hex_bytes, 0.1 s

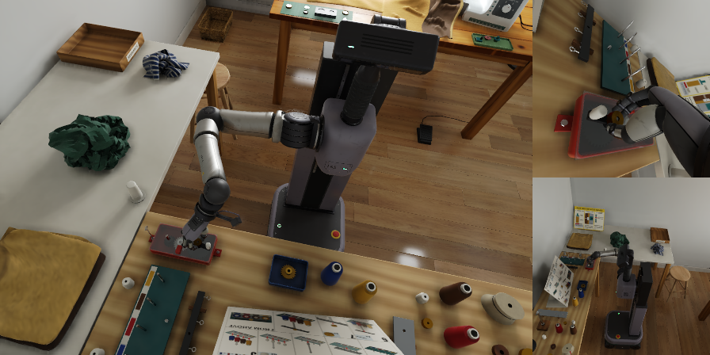R -153 897 352, 1 100 0, -74 1 -67, 16, tips 12 26 104, 20 54 105, 4 55 105, -8 34 51. Base. Camera 1728, 5 83 55, 100 -6 0

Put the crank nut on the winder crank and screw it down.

7FA8028008127F5811FB380080080080080080080080080080180D7EA800800800
